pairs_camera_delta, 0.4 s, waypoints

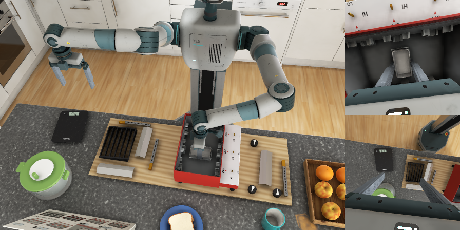R -427 -141 1245, 5 61 79, 98 11 -15, 128. L 137 175 1350, 8 58 81, -18 81 -56, 55. Base. Camera 2193, -5 -61 -79

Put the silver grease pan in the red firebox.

R: position x=-1 y=+1 z=+0 | L: position x=+2 y=+1 z=+4 rotation rx=-1.7 ry=-1.1 rz=+1.0 grip=-3 | base forward=+0 left=+0 turn_left=+0.0
